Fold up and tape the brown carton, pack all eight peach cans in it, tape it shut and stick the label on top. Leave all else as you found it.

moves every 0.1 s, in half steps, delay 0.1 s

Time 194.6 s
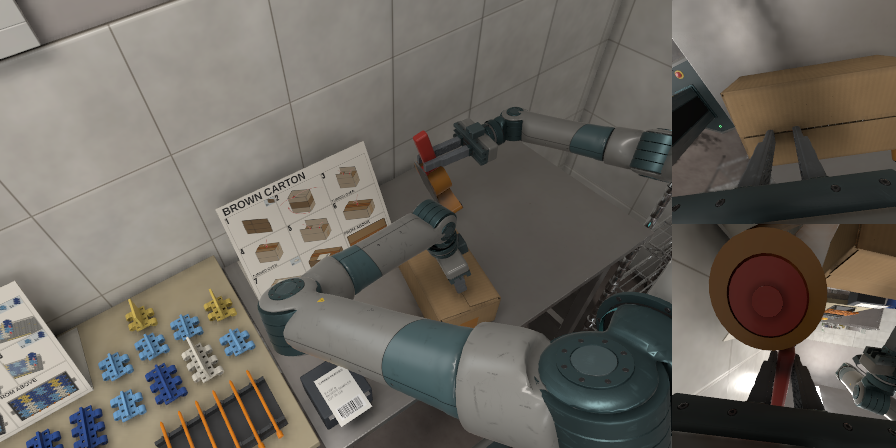C550 R532708470407499463537501407022e653691436 L550749405527596509469500595030e472668341

R436452500484512541500e392550444
R449490489485510537500
R472530472
R494552460493504514500
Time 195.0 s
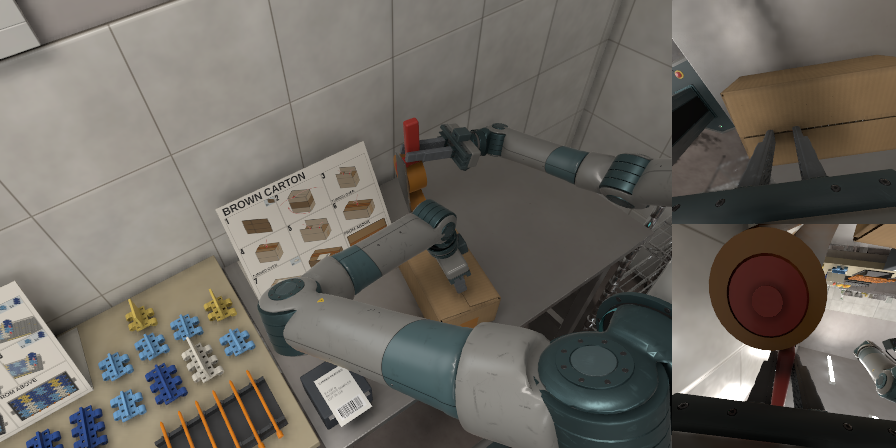C550 R523703471408478468532501405022e641697429 L550749405527596509469500595030e472668341

R509544456
R514524459
R513506463
R511498470
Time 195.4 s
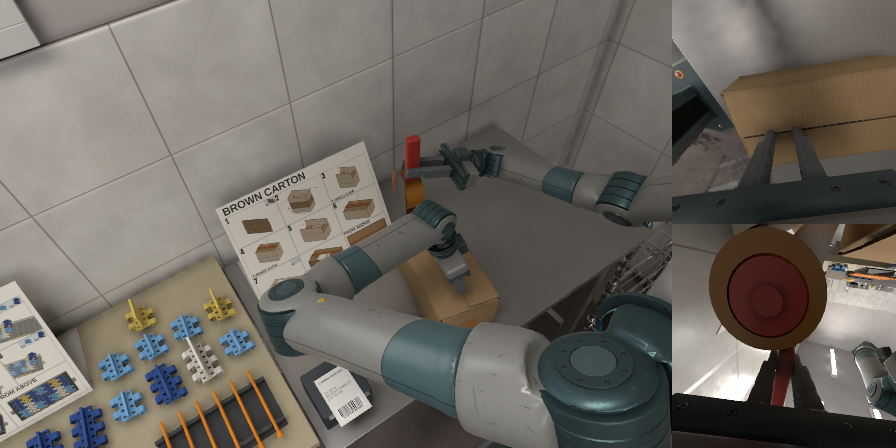C550 R524710464408474470531501405022e640704422 L550749405527596509469500595030e472668341

R508496477
hold
hold
hold
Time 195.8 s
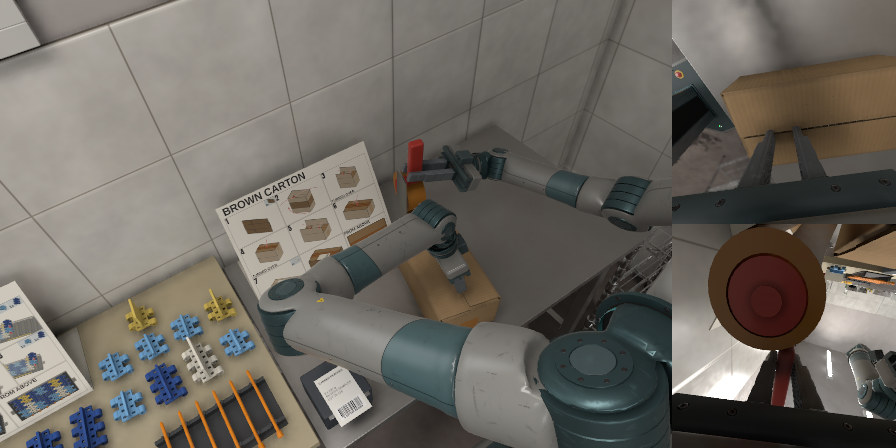C550 R525710461409474469531504405022e642706420 L551749405528596509469500595030e472668341

R502498493
hold
R502486493
R501464496
R501444496e526494512
R501432496e529490515
R502434493
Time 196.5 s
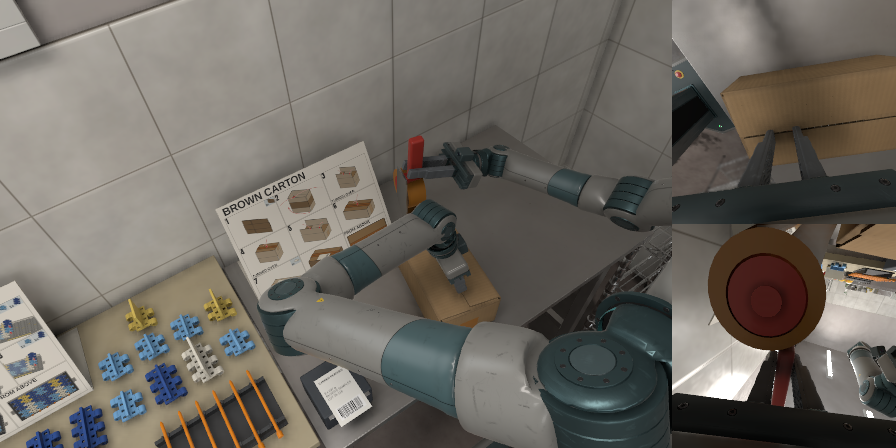C550 R525706462409474469531504405022e644706421 L551749405528596509469500595030e472668341

R504442491
R506458482
R509478473
R514496461
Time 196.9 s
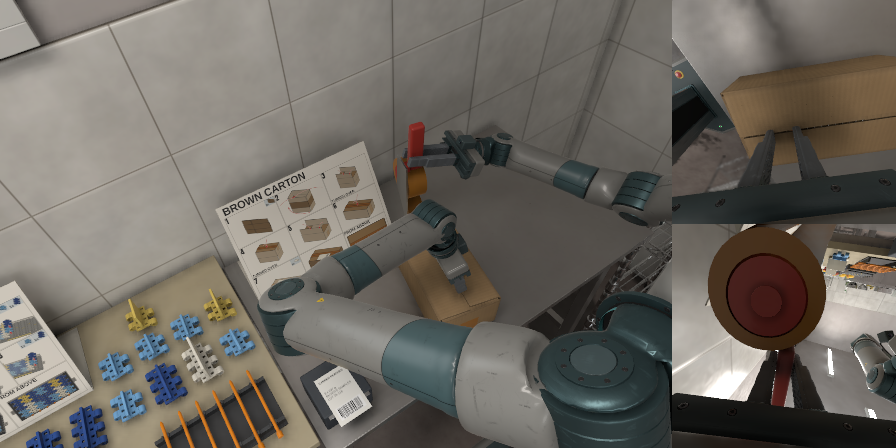C550 R525696460408474469531504405022e649705422 L551749405528596509469500595030e472668341

R517506448493500498500
R521510432495498497500
R524510419496498499500e550530462
R527506414496498499500
